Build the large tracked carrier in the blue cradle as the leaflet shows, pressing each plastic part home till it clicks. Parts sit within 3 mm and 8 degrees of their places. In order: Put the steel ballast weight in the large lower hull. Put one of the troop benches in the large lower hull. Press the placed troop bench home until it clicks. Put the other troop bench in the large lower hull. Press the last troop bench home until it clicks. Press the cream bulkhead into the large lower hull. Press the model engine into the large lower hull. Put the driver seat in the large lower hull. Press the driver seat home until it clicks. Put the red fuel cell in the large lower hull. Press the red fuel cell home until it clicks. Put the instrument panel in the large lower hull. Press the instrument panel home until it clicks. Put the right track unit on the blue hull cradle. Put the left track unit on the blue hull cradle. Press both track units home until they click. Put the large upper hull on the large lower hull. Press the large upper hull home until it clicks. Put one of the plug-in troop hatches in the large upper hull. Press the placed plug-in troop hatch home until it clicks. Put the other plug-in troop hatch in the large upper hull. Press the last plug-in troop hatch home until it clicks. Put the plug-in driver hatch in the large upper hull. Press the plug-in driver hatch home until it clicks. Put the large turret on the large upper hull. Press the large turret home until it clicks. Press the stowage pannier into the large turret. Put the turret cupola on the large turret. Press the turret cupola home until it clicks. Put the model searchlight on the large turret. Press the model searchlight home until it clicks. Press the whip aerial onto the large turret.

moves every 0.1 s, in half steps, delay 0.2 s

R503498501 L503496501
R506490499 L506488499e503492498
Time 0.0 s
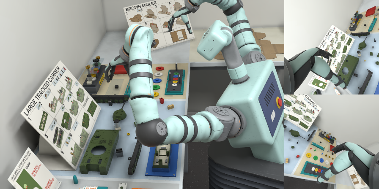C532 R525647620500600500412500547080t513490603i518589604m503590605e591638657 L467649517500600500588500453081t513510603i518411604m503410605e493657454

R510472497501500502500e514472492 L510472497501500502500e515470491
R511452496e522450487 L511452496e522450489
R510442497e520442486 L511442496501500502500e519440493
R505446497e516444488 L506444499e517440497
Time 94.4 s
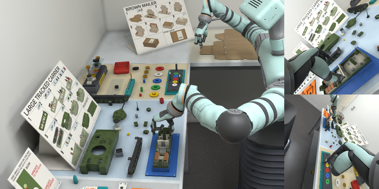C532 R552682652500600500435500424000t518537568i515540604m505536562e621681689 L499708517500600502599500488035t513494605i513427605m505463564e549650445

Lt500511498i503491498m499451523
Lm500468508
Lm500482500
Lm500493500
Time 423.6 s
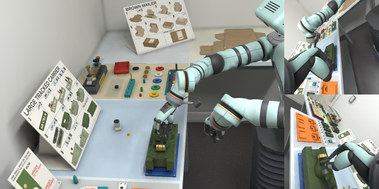C532 R500697503496600497414495449004t513527605i513552606m505537562e556671581 L539681469500600500540500409000t517463568i515462604m505463563e614632420

R504494502
hold
hold
hold
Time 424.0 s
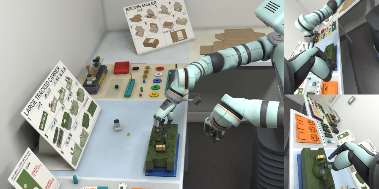C532 R500695503496600497414495449004t513527605i513552606m505537562e556669581 L539681469500600500540500409000t517463568i515462604m505463563e614632420

R504482502t500495500i500505500
R506468510t500490500i500510500
R518472534t500485500i500515500
R530482559500496500500t500483500i500517500
R539488581500494500500t500481500i500518500
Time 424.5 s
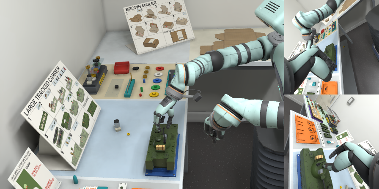C532 R501691505496600497414495449014t513521605i513558606m505537562e556668582 L539681469500600500540500409000t517463568i515462604m505463563e614632420

R542490594502494499500t500481499i500518499
R545492596501494497500t500482498i500517498e497512602
R547492595501494497500e504508597
R547490595502492496500
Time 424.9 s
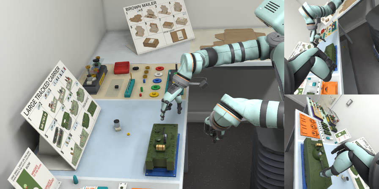C532 R509689522495600496416494446047t513499605i513581605m505537562e553672600 L539681469500600500540500409000t517463568i515462604m505463563e614632420

R544490595502492496500
R544492595502494496500t500499500
R545492596503494498500
R545492596502492499500
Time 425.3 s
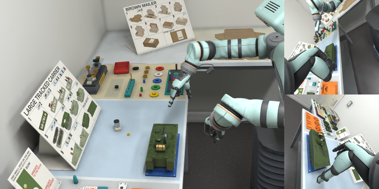C532 R519688543496600497419495442060t513490603i513589604m505537562e556674622 L539681469500600500540500409000t517463568i515462604m505463563e614632420

R545492596501492497500e544510586
R545492596502494496500e550508584
R545492596502494496500e557504580
R545492596501494497500
